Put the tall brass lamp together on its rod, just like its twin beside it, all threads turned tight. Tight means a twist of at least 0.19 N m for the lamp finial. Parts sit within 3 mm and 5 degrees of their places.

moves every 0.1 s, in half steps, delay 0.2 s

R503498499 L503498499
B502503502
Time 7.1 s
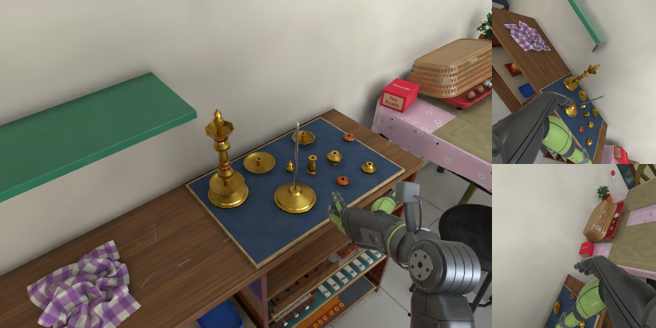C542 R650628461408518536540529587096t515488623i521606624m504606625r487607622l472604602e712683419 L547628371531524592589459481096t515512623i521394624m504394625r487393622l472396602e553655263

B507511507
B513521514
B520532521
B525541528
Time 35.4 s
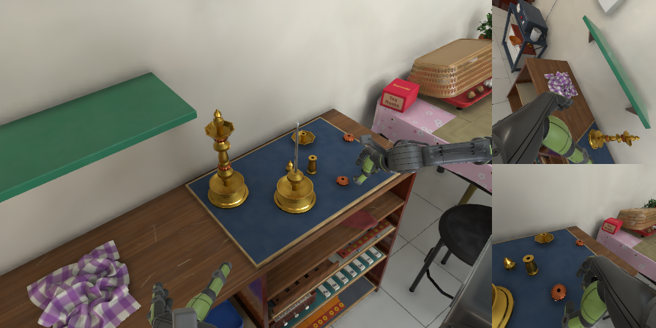C542 R569696456454588514528500596032t515515608i516579609m506543575r490540566l478539560e660657430 L472628328505524597591459506096t515512623i521394624m504394625r487393622l472396602e506655226

hold
hold
R499500502
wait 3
R485528502500502500500
R470556507
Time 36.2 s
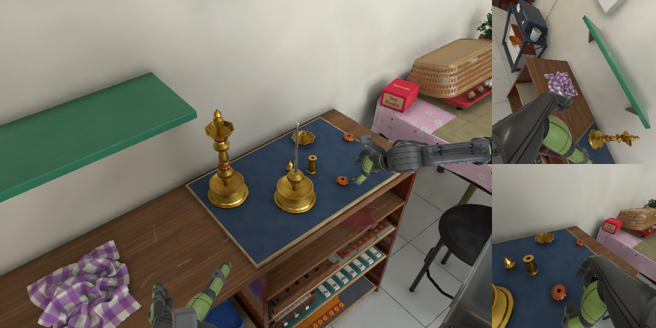C542 R569696456454588514528500596032t515515608i516579609m506543575r490540566l478539560e660657430 L472628328505524597591459506096t515512623i521394624m504394625r487393622l472396602e506655226

R463562510
R468548511t501504499i501495499
R477530507t501505499
R486514503t501504499e487506502
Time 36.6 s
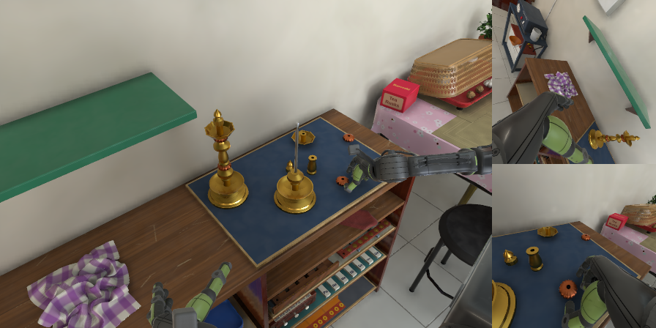C542 R562708458454588514529500596030t516515608i516578609m506543575r490540566l478539560e653666428 L472628328505524597591459506096t515512623i521394624m504394625r487393622l472396602e506655226

R494506501t500502499i500495500
Rt500504499i500495500
Ri500495500
Rt501500500i501495500
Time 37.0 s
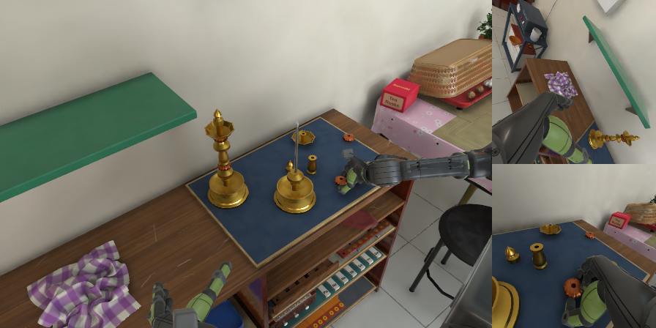C542 R560709459454587514529500596022t516520606i517571608m507543573r490540566l478539560e651666428 L472628328505524597591459506096t515512623i521394624m504394625r487393622l472396602e506655226

Rt500498500i500499500
Rt500505498i501494497m500501500r500500498l500500499
Rt500513497i502489495m500500497r500500497l501500497
Rt501517495i503485492
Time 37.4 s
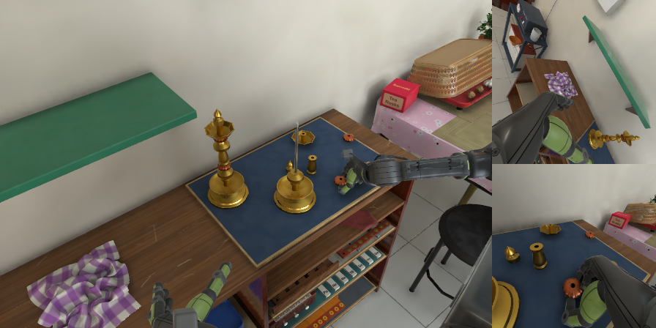C542 R560710458454587514529500596021t516520606i517568608m506543574r490540566l478539560e651667428 L472628328505524597591459506096t515512623i521394624m504394625r487393622l472396602e506655226

R502496501t501514496i502486494m500500497r500500497l501501497
R500482500500498500500t501515495m500500497r500500497l501500497
R496458500500496500500t501510496i502490496m500500497r500500497l500500498
R489428495500490500500t501505498i501494498m500500497r500500497l500500498
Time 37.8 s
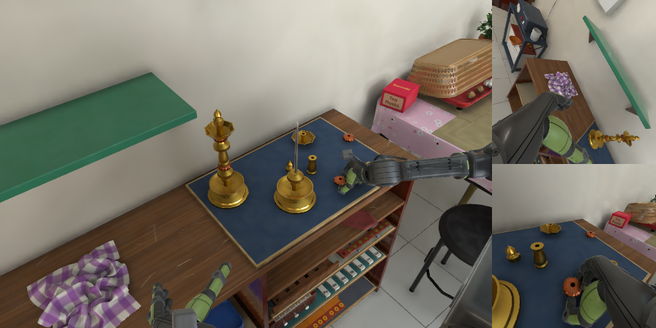C542 R560709458454588513528500596018t516523607i517567607m507544570r490540562l479540556e651666429 L472628328505524597591459506096t515512623i521394624m504394625r487393622l472396602e506655226

R482406491500484500500m500500497r500500497l500500498
R474400489500482500500t500507497i501491497m500500497l500501498
R471400487500480500500t500509496i502489496m500500497r500501498l500501498
R467400484500480500500t500510495i502488494e474470524
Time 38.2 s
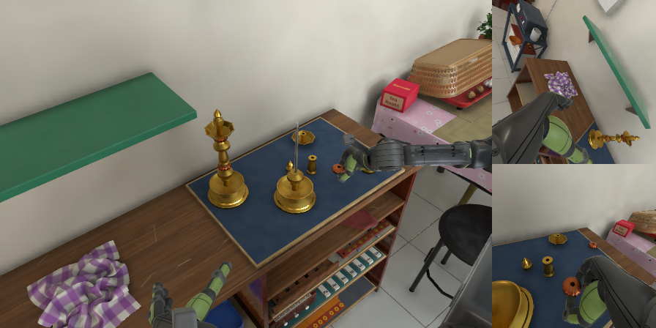C542 R556691457453588509519500598017t517523607i517568607m507544566r491540559l479540553e650661432 L472628328505524597591459506096t515512623i521394624m504394625r487393622l472396602e506655226

R466402486500480500500t500512495i502486494m500501498r499501498l500501499
R465404485500482500500t501514494i503485493r499501499l500501499
R466402483499482502500m500501499
R464404482499480502500r500502499
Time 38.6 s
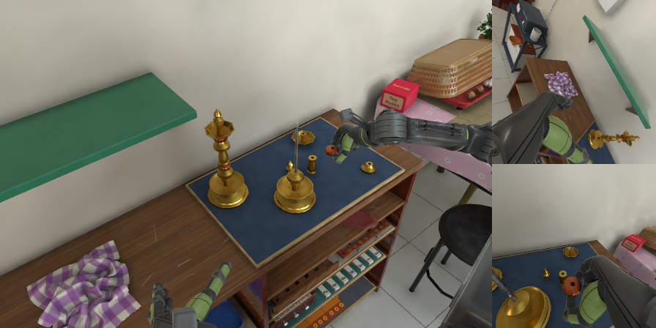C542 R549671453452588502505500600018t517523607i517568607m507544563r490541557l478541552e642656437 L472628328505524597591459506096t515512623i521394624m504394625r487393622l472396602e506655226

R463404484502480501500
R461406483502482501500
R464408482500482500500
R470422484500484500500e450460509
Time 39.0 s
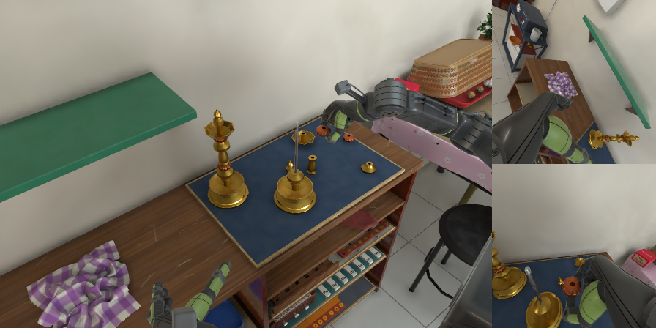C542 R540651450452588496491500600018t517524607i518568607m507545563r490543556l478542551e629650440 L472628328505524597591459506096t515512623i521394624m504394625r487393622l472396602e506655226

R477442488500488500500e464466506
R490468494
hold
R503498499501500503500
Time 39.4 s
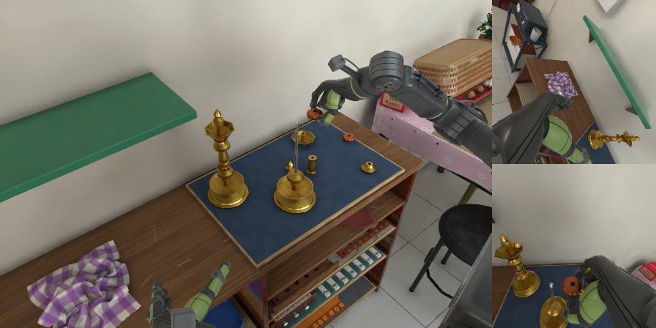C542 R535638447454588491482500598018t517524607i518568607m507545563r490543556l478542551e621643441 L471628328505524597591459506096t515512623i521394624m504394625r487393622l472396602e506655226

hold
hold
hold
hold
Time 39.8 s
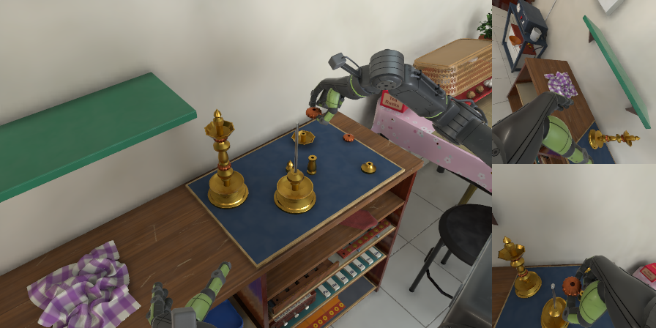C542 R535638447453588491482500598018t517524607i518568607m507545563r490543556l478542551e621643441 L471628328505524597591459506096t515512623i521394624m504394625r487393622l472396602e506655226

R504498500
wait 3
R484498495499500497500
R464498490498500496500
R454498488
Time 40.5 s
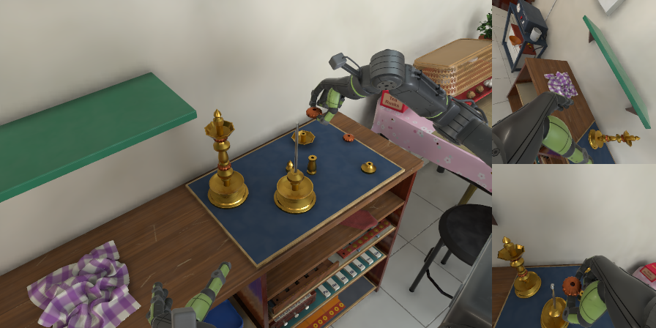C542 R535639447453588491482500598018t517524607i518568607m507545563r490543556l478542551e620643441 L472628328505524597591459506096t515512623i521394624m504394625r487393622l472396602e506655226

R458500488
R475504491
R492504497
R503504499
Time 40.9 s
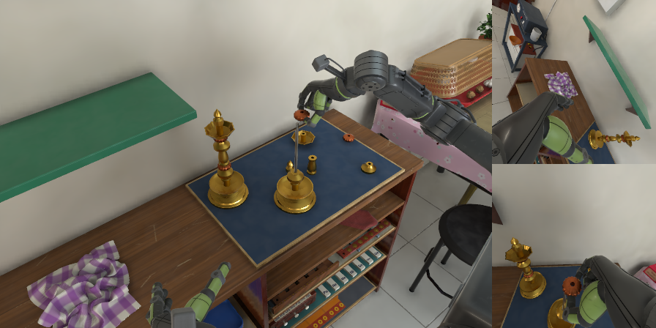C542 R525639445454588490482501598018t517524607i518568607m507545563r490543556l478542551e611643440 L471628328505524597591459506096t515512623i521394624m504394625r487393622l472396602e506655226

R504506500
R503512499
R502514501
R503508499
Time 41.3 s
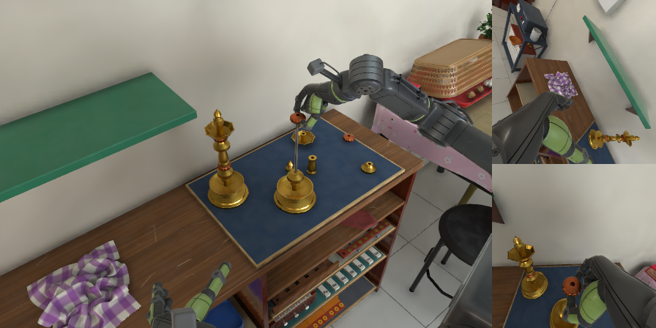C542 R525641445454588491482501598018t517524607i518568607m507545563r490543556l478542551e612644440 L472628328505524597591459506096t515512623i521394624m504394625r487393622l472396602e506655226

Rt501514493i502486494
hold
hold
hold
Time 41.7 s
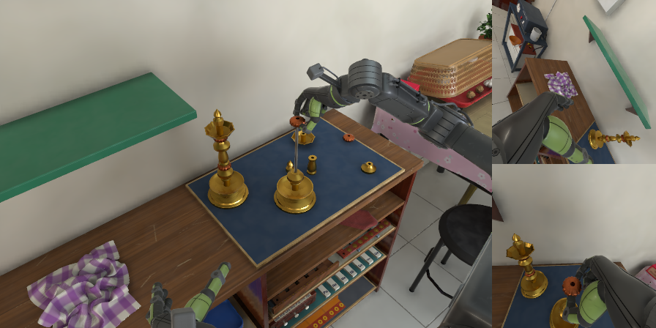C542 R525643445454588491482501598018t517524607i517568607m507545563r490543556l478542551e612645440 L471628328505524597591459506096t515512623i521394624m504394625r487393622l472396602e506655226

R503522499
R503548499
R503574502
R503590502e533542492
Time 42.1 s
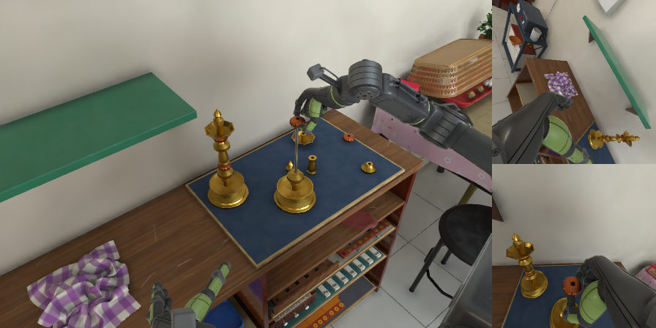C542 R525646444454588491482501598017t518524607i517568607m507545563r490543556l478542551e614648439 L471628328505524597591459506096t515512623i521394624m504394625r487393622l472396602e506655226

R503600502e537546490
R503600502e533544488
R503600502e530542486
R503594502500502500500t500511495i502489496e526538485
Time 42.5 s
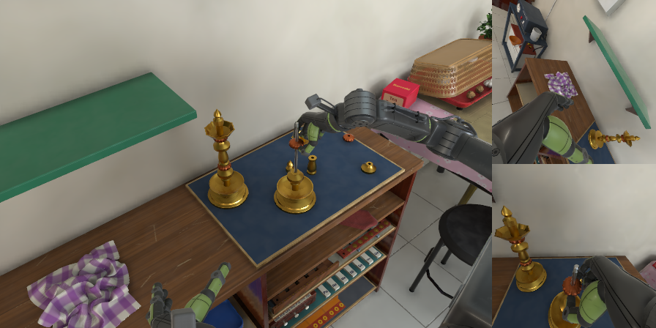C542 R525666444454588490481501598017t518524607i517568607m507545563r490543556l478542551e621657437 L471628328505524597591459506096t515512623i521394624m504394625r487393622l472396602e506655226

R503562502t500504499i501496499
R503528502t500499500i500501500
Rt500496500i500503500
Rt499494501i499505500
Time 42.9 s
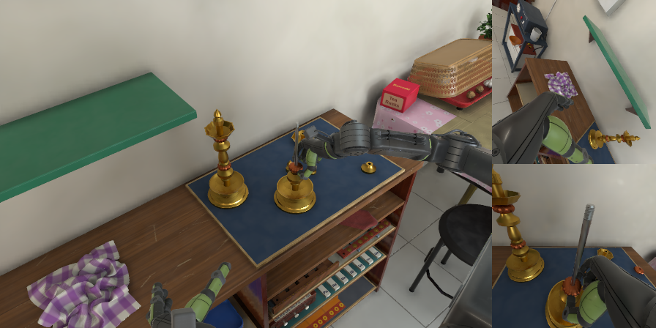C542 R525682444454588491482501598018t517523607i517568608m507545563r490543556l478542551e624663435 L471628328505524597591459506096t515512623i521394624m504394625r487393622l472396602e506655226

Rt497491501i499510500m500499505r500498504l500499501
Rt499495500i499507500m500499506r500499503l500498505
Rt500499499m500500506r500498507l500499504
Rm500500506l500499503
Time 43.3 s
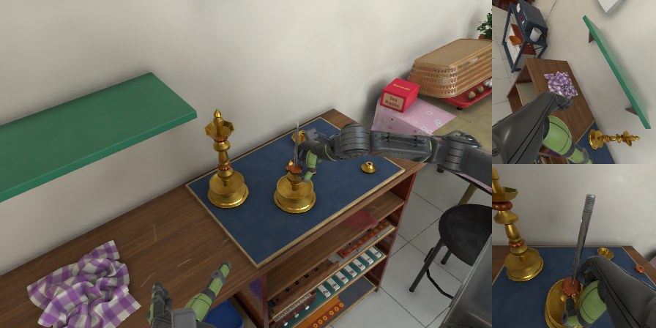C542 R525683445454588491482501598030t516515608i516576608m507544565r490542558l478541552e624663435 L471628328505524597591459506096t515512623i521394624m504394625r487393622l472396602e506655226

R501498498m500500505r500500504l501500502
Rm500500504r500500502
R501498498r500500502l500500502
Rl500500502
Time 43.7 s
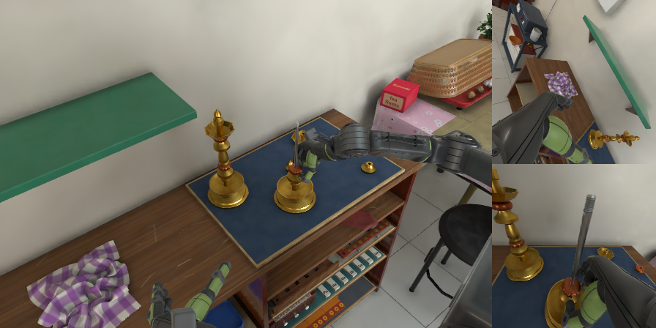C542 R525683445454588491482501598030t516516607i516578608m507544573r490541564l478540556e624663435 L472628328505524597591459506096t515512623i521394624m504394625r487393622l472396602e506655226

hold
Rr500500501l500500501
R509496501l500500501
R521492504
R538488507
R553482509
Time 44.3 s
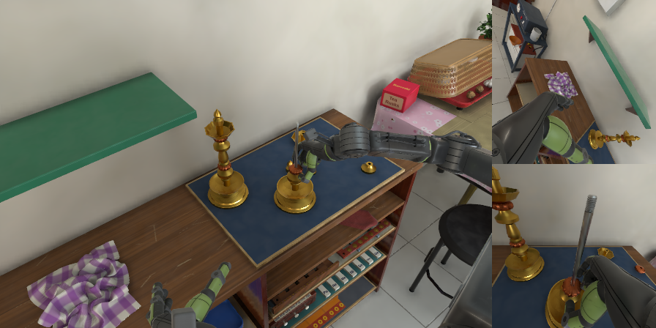C542 R525683444454588491482501598030t516516607i516578608m507544574r490541566l478540559e626663435 L471628328505524597591459506096t515512623i521394624m504394625r487393622l472396602e506655226

R561482519499502502500t500504499i500496500
R562486533499508502500
R555498548501514503500t500502500i500499500
R545510561500518504500t500505499i500496499m500500499r500500499l501500499
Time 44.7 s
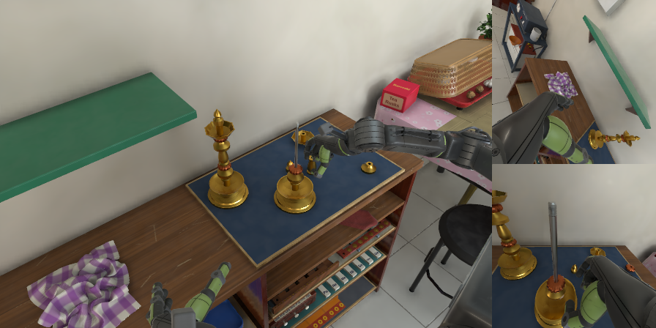C542 R536679448453588491484501599027t516518607i516576608m507544574r490541566l478540559e637659436 L472628328505524597591459506096t515512623i521394624m504394625r487393622l472396602e506655226

R534520570500518504500t500501500i500499500m500499500r500499500l501499500e534488498
R527526573501518503500t500504499i501494498m500500499r500500499l501500499
R522524568501516503500t500499500i500501500m500500501r500500501l500500501
R514520553501514503500
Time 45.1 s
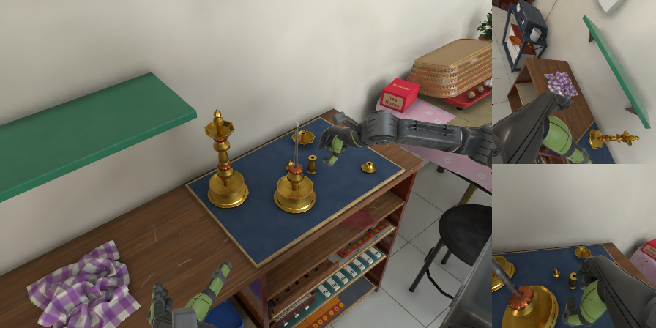C542 R545682461450587497496501600022t516521606i517573607m507543574r490540566l479539559e645657435 L472628328505524597591459506096t515512623i521394624m504394625r487393622l472396602e506655226

R509512534501510503500
R503506514
hold
hold
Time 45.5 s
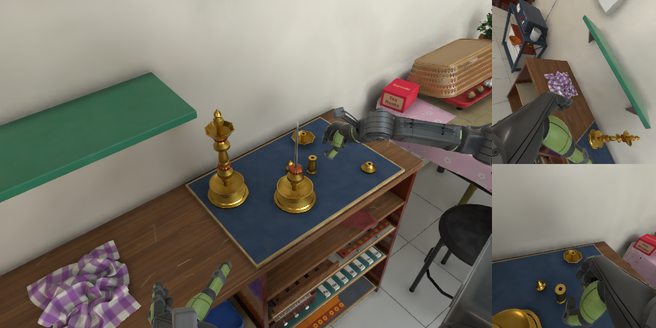C542 R548686471449586502505501600023t516521606i517574607m507544574r490540567l479539560e646658435 L472628328505524597591459506096t515512623i521394624m504394625r487393622l472396602e506655226

hold
hold
R487528499
R471556498
R463562498
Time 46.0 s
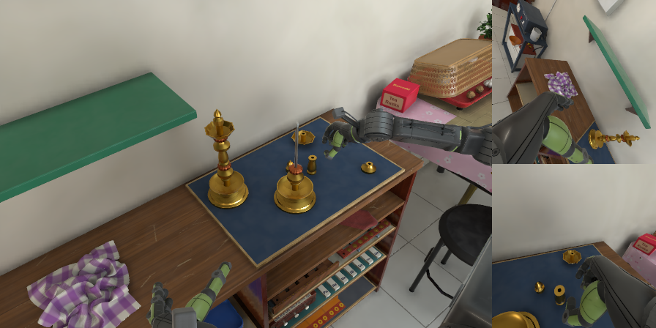C542 R547687472449586502505500600023t516521606i517574607m507544574r490540567l479539560e645659434 L472628328505524597591459506096t515512623i521394624m504394625r487393622l472396602e506655226

R467548501t501505500i500495500
R476530501
R487514499i501495500
R496504500i500495500
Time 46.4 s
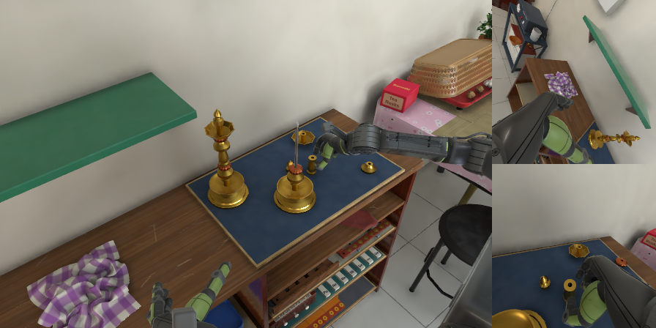C542 R540699472449586502504501600020t517523606i517571607m507544574r490540567l479539560e638666432 L472628328505524597591459506096t515512623i521394624m504394625r487393622l472396602e506655226

Rt500501500i500496500
Rt500502500i500496500
Rt500503500i500495500
Rt500504500
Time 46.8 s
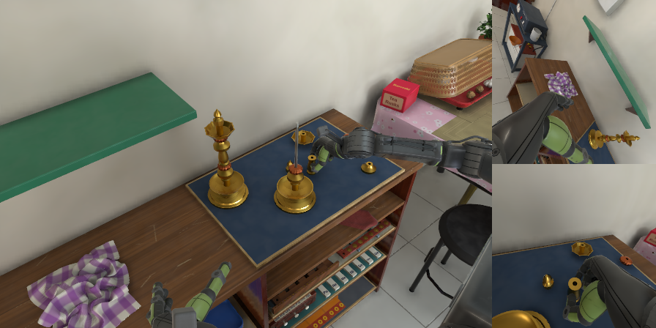C542 R539700472449586502505500600014t517526606i517566607m507544574r490540567l479539560e638666432 L472628328505524597591459506096t515512623i521394624m504394625r487393622l472396602e506655226

Ri500500501
Rt501503500i500501500
Rt501504498i501494497m500500499r500500498l500500499
Rt501509496i502489495m500500497r500500497l500500497
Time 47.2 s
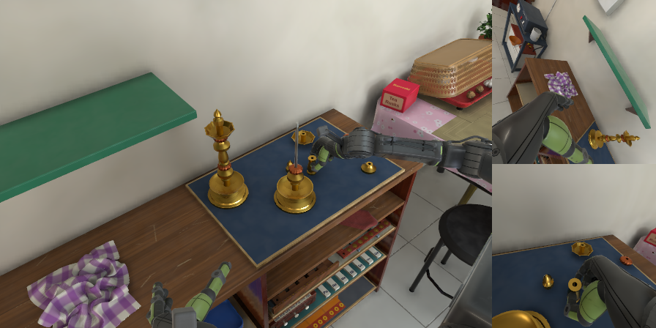C542 R539700472449586502505501600009t517530606i518563608m507544574r490540567l479539560e638666432 L472628328505524597591459506096t515512623i521394624m504394625r487393622l472396602e506655226

Rt500505497i501491496r500500497l501500497
R501494498t500507497m500500497r500500497
R501478498500498500500m500500497r500500497l501501498
R500456496m500500497r500500497l500500498e503480511
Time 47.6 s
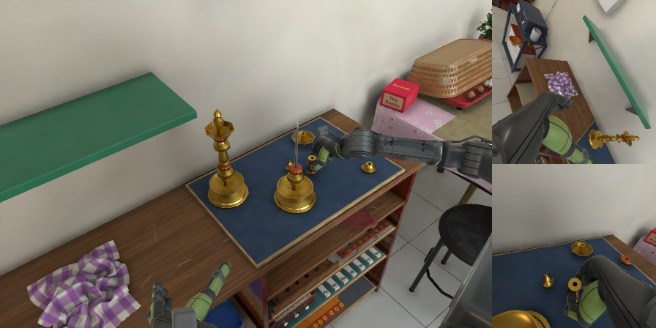C542 R539700472449586502505501600009t518530607i518563608m507544572r490540564l479539557e638666432 L472628328505524597591459506096t515512623i521394624m504394625r487393622l472396602e506655226

R498428487502494501500t501509496i502491496m500500497r500500497l500500498e502470515
R499406478500492500500t501511495i502489495m500500497r500500497l500500498
R498396473500492500500t501512494i502488494m500500497l500501498
R498398468500490500500t501514492i502486492m500500497r500501497l500501498
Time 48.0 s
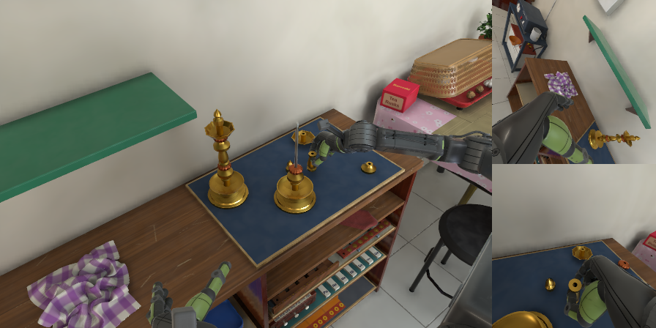C542 R538690470449586501501500600008t518530607i518562608m507544568r490540560l479540554e638661435 L472628329505524597591459506096t515512623i521394624m504394625r487393622l472396602e506655226

R495402466499490502500t501516491i503485491m500500497l500501498
R496402465499490502500t502517490i504483490m500501498
R495402462499490502500m500501498r499501499l500501499e474464515
R495402462500490500500e472460515
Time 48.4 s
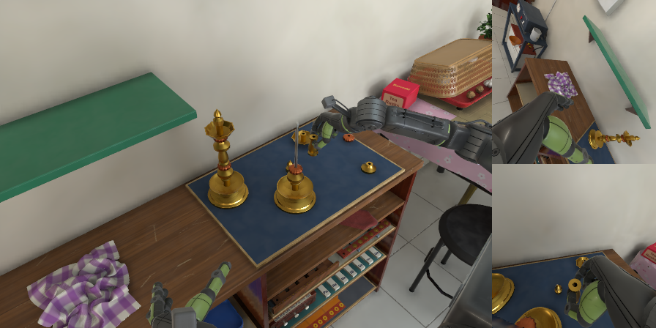C542 R537669463448585497495501600008t518530607i518562608m507544564r491541557l479541552e634655438 L472628328505524597591459506096t515512623i521394624m504394625r487393622l472396602e506655226

R495402459500490500500r499501499e466460514
R495404459499492502500
R495404459497492501500
R496408460498490499500
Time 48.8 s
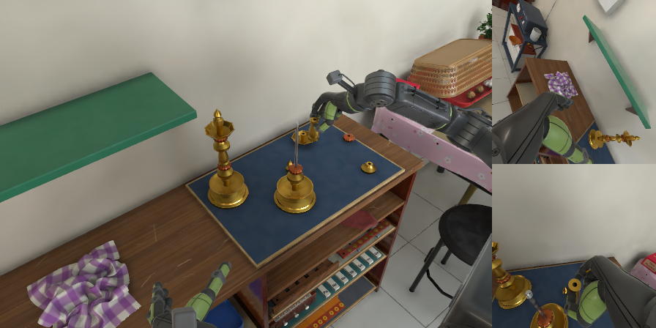C542 R536648455448585493488501599008t518530607i518561608m507545563r490542556l478542551e627647441 L472628329505524597591459506096t515512623i521394624m504394625r487393622l472396602e506655226

R498422466500492500500
R500442474499494502500
R501468484
R502488497
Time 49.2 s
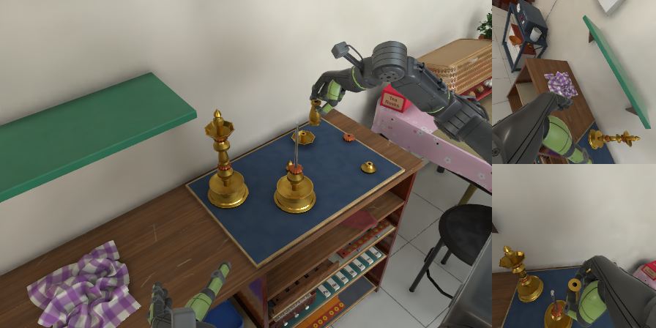C542 R534631447449585490483502598008t519530607i518561608m507545563r490542556l478542551e619639442 L471628328505524597591459506096t515512623i521394624m504394625r487393622l472396602e506655226

hold
hold
hold
hold
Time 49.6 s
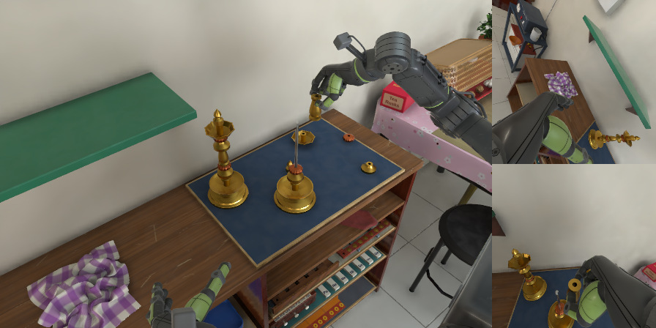C542 R534629446448585489482502598008t519530607i518561608m507545563r490542556l478542551e619638442 L471628329505524597591459506096t515512623i521394624m504394625r487393622l472396602e506655226

R481494493507500500500
R460494489511500497500
R451496488509500496500
R456498491
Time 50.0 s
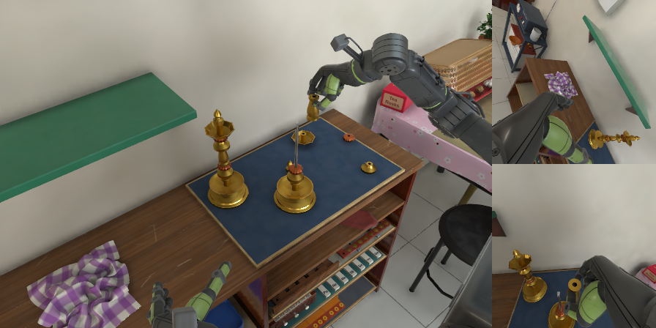C542 R530629445449586492482498598008t519530607i518561608m507545563r490542556l478542551e614638441 L472628329505524597591459506096t515512623i521394624m504394625r487393622l472396602e506655226

R474502496
R493502500
R502504501
R504506500
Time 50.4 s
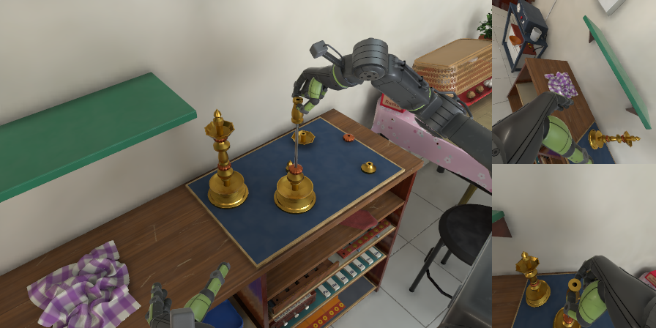C542 R523629444450586494482497598008t519530607i518561608m507545563r490542556l478542551e609637440 L471628328505524597591459506096t515512623i521394624m504394625r487393622l472396602e506655226

R503512499
R503514499
R503508499t500518490r500501500
hold
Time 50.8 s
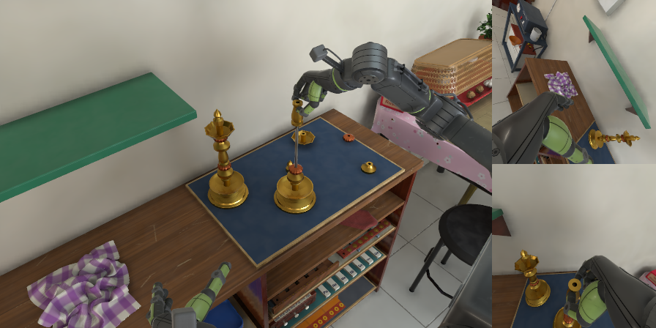C542 R523632444450586494482497598008t519530607i518561608m507545563r490542556l478542551e609639440 L471628328505524597591459506096t515512623i521394624m504394625r487393622l472396602e506655226

hold
hold
hold
R504496500
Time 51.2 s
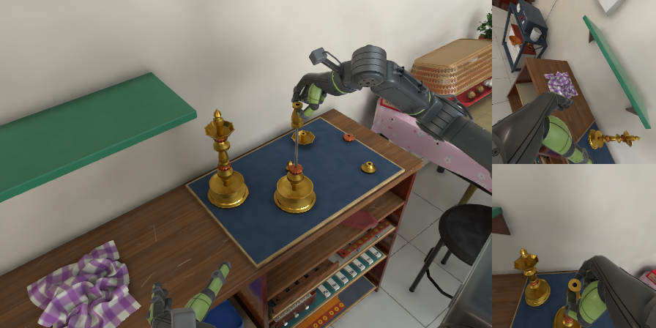C542 R523633444450586494482497598008t518530607i518561608m507545563r490543556l478542551e610639440 L471628328505524597591459506096t515512623i521394624m504394625r487393622l472396602e506655226

hold
hold
hold
R504520500
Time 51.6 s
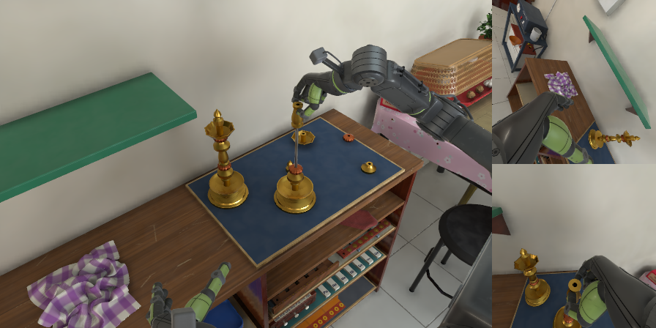C542 R523633444450586494482497598008t518530607i518561608m507545563r490543556l478542551e610639440 L471628328505524597591459506096t515512623i521394624m504394625r487393622l472396602e506655226

R503546499e519524500
R502570501e529536499
R502578501e530540497
R503586502
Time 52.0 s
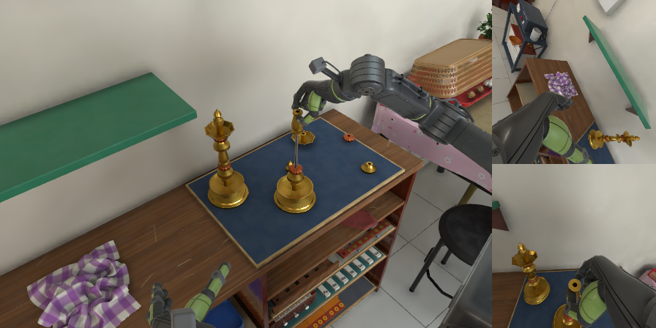C542 R523641444450586494482497598008t518530607i518561608m507545563r490543556l478542551e613644440 L471628328505524597591459506096t515512623i521394624m504394625r487393622l472396602e506655226

R504586500
R502584501
R502580501t500514493i502487493
R502554501t500505498i501495498
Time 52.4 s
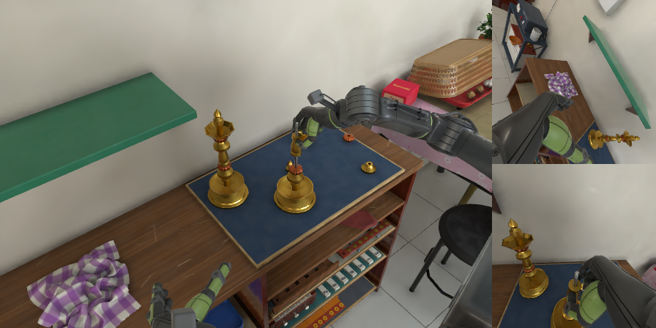C542 R523660444450586493481497598008t518530607i518561608m507545563r490543556l478542551e619653438 L471628328505524597591459506096t515512623i521394624m504394625r487393622l472396602e506655226

R503526499t500499500i500501500
Rt501496501i500503500
R504500500t500494500i499506499
Rt499491500i499511499m500499505r500499502l501498502
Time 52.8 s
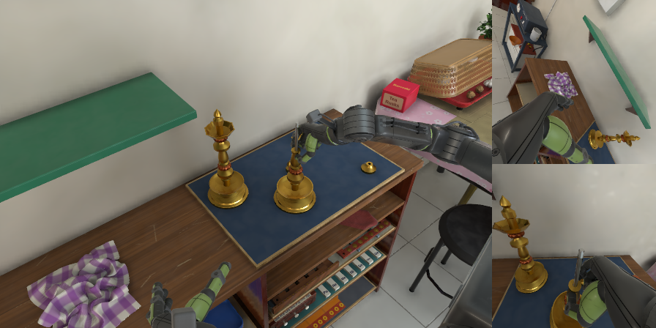C542 R523668444450586494481497598010t518529608i518562609m507545563r490543556l478542551e622657437 L471628328505524597591459506096t515512623i521394624m504394625r487393622l472396602e506655226

Rt499494500m500499506r500498506l501497503
Rt499498499i499505500m500500506r500498506l500498505
Rm500500506r500500502
R513496501i500499500m500500505r500500502l500500502
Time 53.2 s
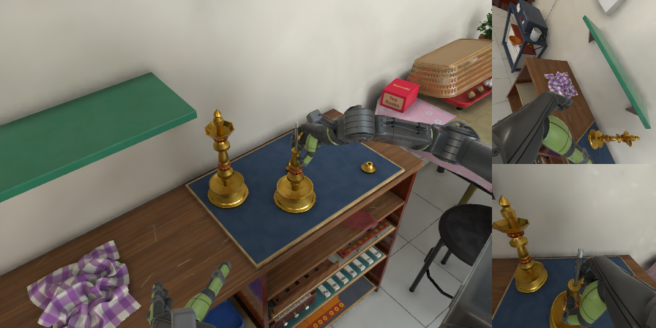C542 R523668445450586493481497598023t517521608i517573608m507544568r490541561l479539554e622657437 L471628328505524597591459506096t515512623i521394624m504394625r487393622l472396602e506655226

R527492505m500499504r500500502l501500502
R546484510e542482507
R559482511t499496500i499506500r500500502l501500502
R568502519500504500500t499492502i499508502r500500502l500500502
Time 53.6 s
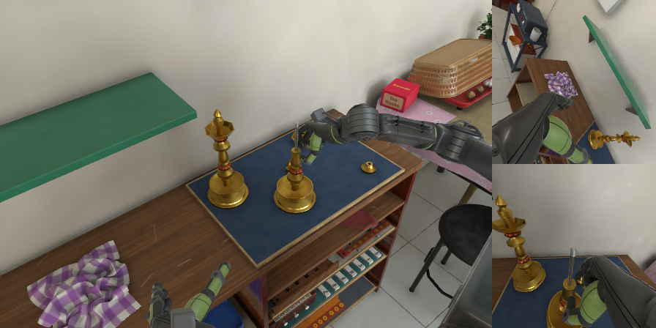C542 R528667446450586493481497598021t516522607i517572608m507543574r490541563l479539557e627656438 L471628328505524597591459506096t515512623i521394624m504394625r487393622l472396602e506655226

R572534524500510500500r500500502
R576550526498520499500
R580552526498528499500
R584552528498532499500
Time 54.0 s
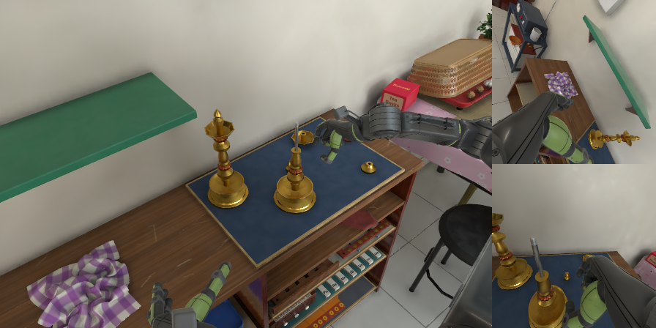C542 R543672450450586497489497599032t515514609i516580610m507543574r490541566l478539559e643655437 L472628328505524597591459506096t515512623i521394624m504394625r487393622l472396602e506655226

R584550528498534499500
R585548529498534499500e563476485
R585546529498532499500
R585542529497532498500
